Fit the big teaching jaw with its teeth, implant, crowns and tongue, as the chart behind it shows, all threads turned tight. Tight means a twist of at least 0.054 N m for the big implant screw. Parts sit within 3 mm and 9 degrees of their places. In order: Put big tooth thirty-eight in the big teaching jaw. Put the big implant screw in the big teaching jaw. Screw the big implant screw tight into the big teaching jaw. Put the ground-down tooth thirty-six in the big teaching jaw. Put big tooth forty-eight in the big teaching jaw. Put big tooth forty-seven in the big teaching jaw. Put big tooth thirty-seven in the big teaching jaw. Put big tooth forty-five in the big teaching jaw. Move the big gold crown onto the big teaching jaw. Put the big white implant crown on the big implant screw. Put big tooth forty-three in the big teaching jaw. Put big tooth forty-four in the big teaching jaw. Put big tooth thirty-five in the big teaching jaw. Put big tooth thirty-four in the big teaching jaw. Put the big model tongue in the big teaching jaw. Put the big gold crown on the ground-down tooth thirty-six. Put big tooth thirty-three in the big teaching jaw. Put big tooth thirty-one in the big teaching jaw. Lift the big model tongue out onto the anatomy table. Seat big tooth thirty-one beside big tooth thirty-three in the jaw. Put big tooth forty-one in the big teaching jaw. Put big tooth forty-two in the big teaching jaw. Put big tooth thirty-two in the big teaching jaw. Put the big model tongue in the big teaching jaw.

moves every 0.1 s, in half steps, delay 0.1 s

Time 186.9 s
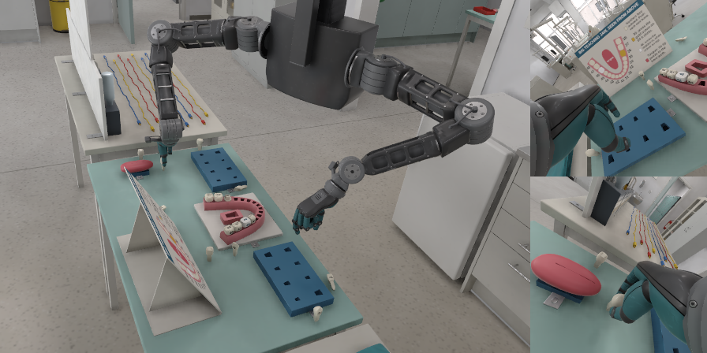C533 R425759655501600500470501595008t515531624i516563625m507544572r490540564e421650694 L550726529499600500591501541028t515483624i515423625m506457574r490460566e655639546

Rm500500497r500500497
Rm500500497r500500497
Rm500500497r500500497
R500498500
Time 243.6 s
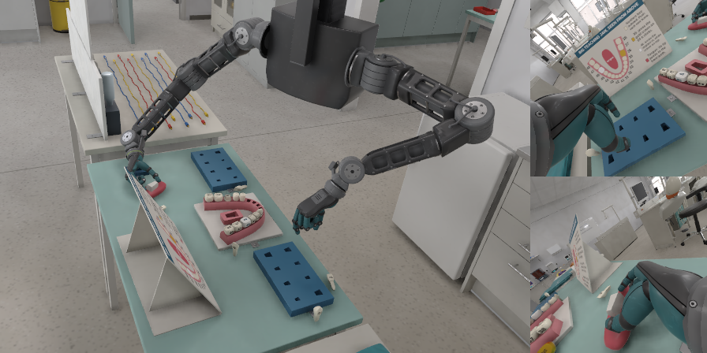C533 R419760616577538449446499416038t515510625i515583625m506544574r490540566e447690708 L550726529499600500591501541028t515483624i515423625m506457574r490460566e654638546

Re502504499
hold
Rt500506500i500495500
hold
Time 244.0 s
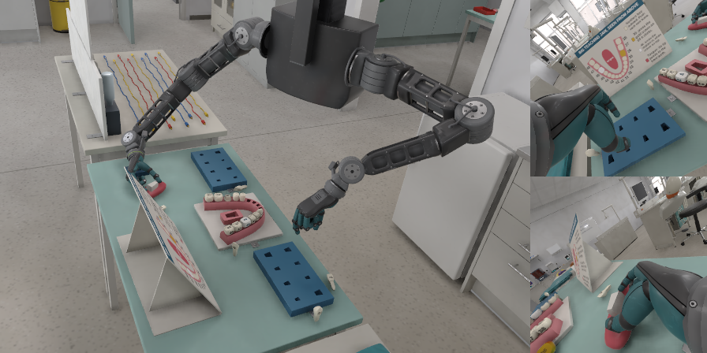C533 R420760616577538449446499416038t515510625i515583625m506544574r490540566e448690708 L550726529499600500591501541028t515483624i515423625m506457574r490460566e654638546

Ri500495500
Rt500504500i500495500
Rt500503500i500495500
Rt500504500i500495500
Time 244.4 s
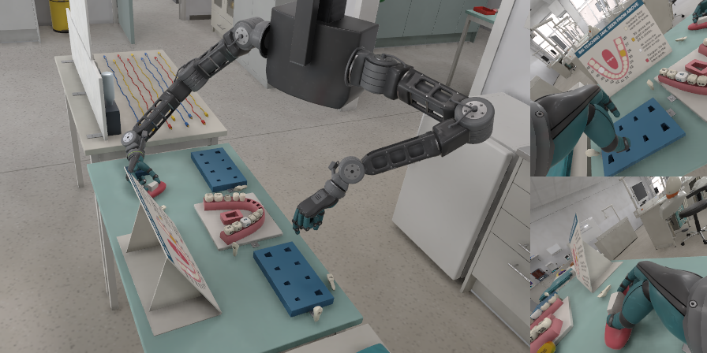C533 R420760616577538449446499416027t515517625i515575626m506544574r490540566e448690708 L550726529499600500591501541028t515483624i515423625m506457574r490460566e654638546

Rt500504500i500495500
Rt500505500i500495500
Rt500500499i500499500
Rt501506499i501493499m500500499r500500499
Rt501513497i501487497m500500497r500500497
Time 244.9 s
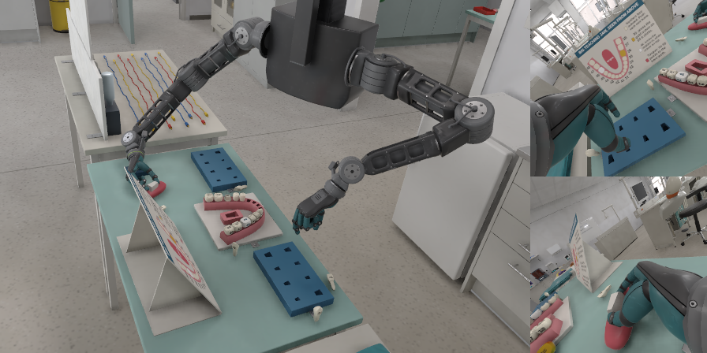C533 R420760616577538449446499416023t515520625i515572626m506543574r490540566e448690708 L550726529499600500591501541028t515483624i515423625m506457574r490460566e654638546

Rt502518496i502482495
Rt501517496m500500497r500500497
Rt501518496m500500497r500500497
Ri502483496m500500497
